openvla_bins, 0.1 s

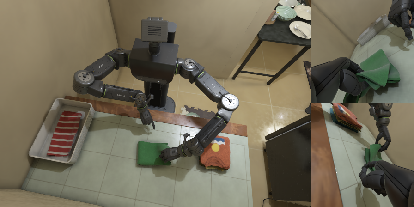R -40 116 1069, -2 46 89, 44 80 -40, 0, tips 28 66 79, 24 92 102, 4 34 54, -9 31 50, -19 31 46. L 54 289 961, -28 48 83, 95 -1 33, 5, tips 13 -33 103, 19 -50 106, 4 -51 105, -11 -46 102, -23 -46 92. Base. Camera 1909, 2 -46 -89

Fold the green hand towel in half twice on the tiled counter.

130 131 125 128 128 128 0 128 128 128 128 128 128 128 128 128 128 128 128 128 128 128 128 129 129 128 128 128 0 128 128 128 128 128 128 128 128 128 128 128 128 128 128 128 128 128 128
